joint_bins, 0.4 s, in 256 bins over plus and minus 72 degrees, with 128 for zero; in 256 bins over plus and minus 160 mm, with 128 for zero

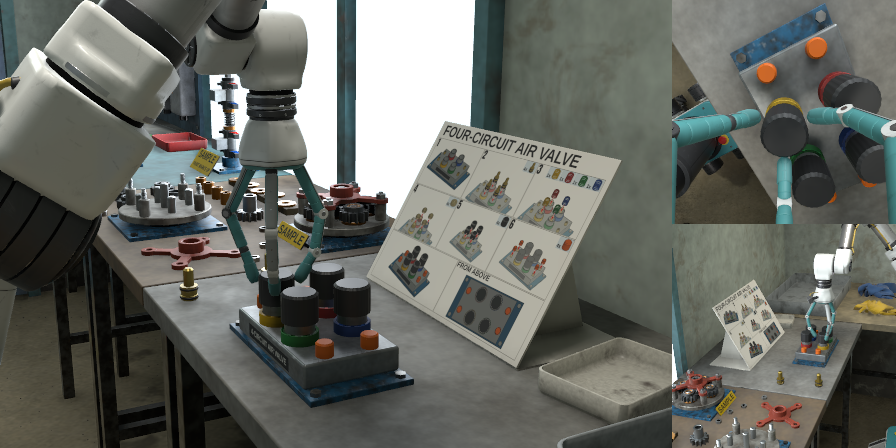R joints 154 10 -118 127 131 -54 148, 423 50 97, 0 0 -100, 51 -86 1, 52, tips 0 -32 199, 28 16 199, -28 17 199. Torso joints 201. Camera -18 -870 433, 48 84 -25, 87 -50 0

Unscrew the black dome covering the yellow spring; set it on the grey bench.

125 130 130 128 125 125 115 58 128 131 128 125 126 128 130 127 128 128
